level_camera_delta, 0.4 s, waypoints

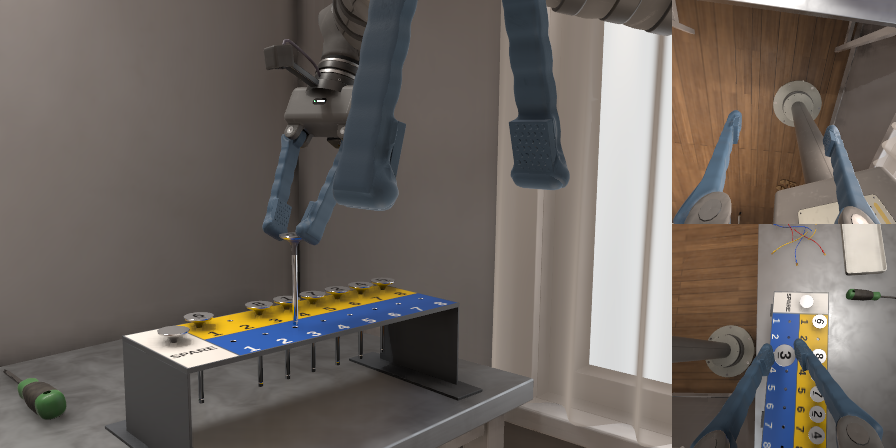R -46 114 797, -30 87 -38, -79 0 61, 31. L 65 28 382, 0 100 0, 75 0 66, 124. Camera 336, 0 14 99, 100 0 0

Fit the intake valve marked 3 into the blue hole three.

R501536500500500501490 L500500500
